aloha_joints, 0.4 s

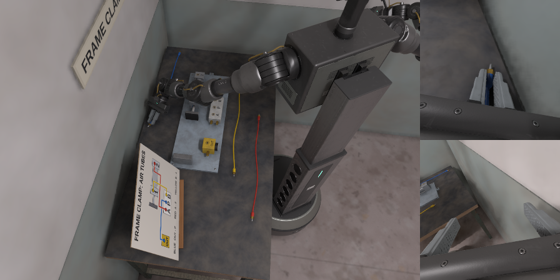R joints -34 54 52 119 -62 11 -120, 398 -488 333, 72 49 -49, 56 -83 -1, 110. L joints 34 32 -30 32 -4 -84 -54, 439 673 18, -40 65 -64, 85 52 0, 13. Torso joints 891. Base. Camera -570 788 1389, 48 -22 -85, -41 -91 0
[0.587, 0.564, -0.522, 0.551, -0.076, -1.461, -0.949, 0.12, -0.592, 0.944, 0.912, 2.073, -1.089, 0.201, -2.090, 1.00, 0.891, 0.000, 0.000, 0.000]

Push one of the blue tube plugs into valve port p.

[0.561, 0.585, -0.498, 0.628, -0.089, -1.508, -0.948, 0.00, -0.594, 0.943, 0.915, 2.074, -1.089, 0.201, -2.090, 1.00, 0.891, 0.000, 0.000, 0.000]
